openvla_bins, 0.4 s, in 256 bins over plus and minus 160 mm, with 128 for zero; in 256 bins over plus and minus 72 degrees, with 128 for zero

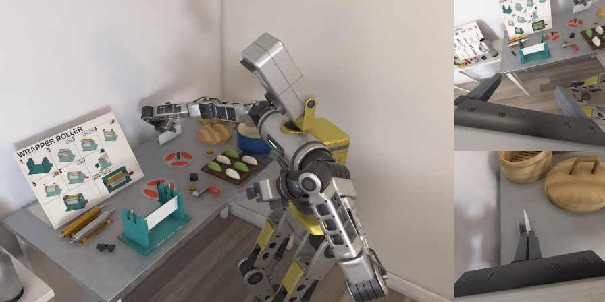R -268 -105 1916, 41 31 86, 81 30 -50, 2. L 56 126 1005, -68 31 67, 71 4 70, 110. Base. Camera 1794, -1 -86 -51

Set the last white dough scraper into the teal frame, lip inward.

124 118 105 129 107 116 0 128 128 128 128 128 128 255 128 128 128
